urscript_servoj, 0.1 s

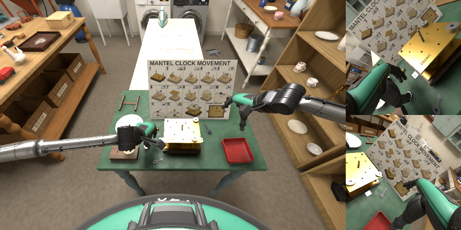R joints 47 76 -68 122 50 -46 36, 428 -240 1035, 1 1 -100, 94 34 1, 96, tips 15 -12 123, 24 105 125, 6 105 125, -9 40 66, -22 39 59. L joints 50 50 -92 115 14 -58 73, 386 99 916, 0 1 -100, -97 25 0, 36, tips 15 -21 124, 23 -72 125, 6 -72 125, -10 -40 66, -22 -40 60. Torso joints 435. Base. Head 0 52. Camera 77 0 1488, 62 0 -78, 0 -100 0
servoj([0.8228, 1.3281, -1.1794, 2.1227, 0.8699, -0.8021, 0.6344]) # right
rq_move(0) # right
set_thumb([0.015, -0.012, 0.123]) # right
set_index([0.024, 0.105, 0.125]) # right
set_middle([0.006, 0.105, 0.125]) # right
set_ring([-0.009, 0.040, 0.066]) # right
set_little([-0.022, 0.039, 0.059]) # right
servoj([0.8648, 0.8686, -1.5992, 2.0154, 0.2385, -1.0081, 1.2823]) # left
rq_move(160) # left
set_thumb([0.015, -0.021, 0.124]) # left
set_index([0.023, -0.072, 0.125]) # left
set_middle([0.006, -0.072, 0.125]) # left
set_ring([-0.010, -0.040, 0.066]) # left
set_little([-0.022, -0.040, 0.060]) # left
set_torso([0.435])
set_base([0.000, 0.000, 0.0000])
set_head([0.0015, 0.8993])

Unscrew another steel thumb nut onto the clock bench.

servoj([0.7993, 1.2029, -1.1670, 2.1489, 0.6336, -1.0217, 0.9941]) # right
rq_move(46) # right
set_thumb([0.015, 0.002, 0.124]) # right
set_index([0.023, 0.092, 0.125]) # right
set_middle([0.006, 0.092, 0.125]) # right
set_ring([-0.010, 0.040, 0.065]) # right
set_little([-0.021, 0.039, 0.059]) # right
servoj([0.9256, 0.9639, -1.6091, 2.0613, 0.3070, -0.9639, 1.2450]) # left
set_torso([0.436])
set_base([0.000, 0.000, 0.0004])
set_head([0.0004, 0.8982])
